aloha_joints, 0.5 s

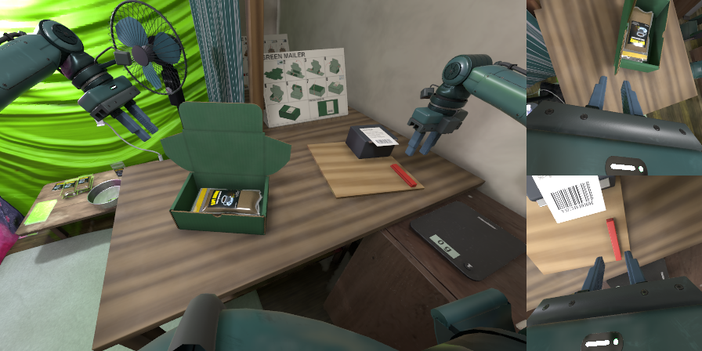R joints 93 70 -86 63 88 -97 -1, 466 -569 109, -1 0 -100, -11 -99 0, 36. L joints 99 17 -88 32 123 -101 -90, 602 142 192, -18 -49 -85, -94 35 -1, 26. Torso joints 340. Base. Head -14 41. Camera 111 -21 435, 73 -19 -66, -25 -97 0
[1.722, 0.299, -1.539, 0.557, 2.141, -1.757, -1.572, 0.24, 1.625, 1.223, -1.499, 1.100, 1.535, -1.697, -0.016, 0.32, 0.340, 0.000, 0.000, 0.000, -0.251, 0.722]

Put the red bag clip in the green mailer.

[1.722, 0.299, -1.539, 0.558, 2.141, -1.757, -1.571, 0.24, 1.522, 1.225, -1.507, 1.104, 1.548, -1.586, -0.015, 0.32, 0.340, 0.000, 0.000, 0.000, -0.250, 0.722]
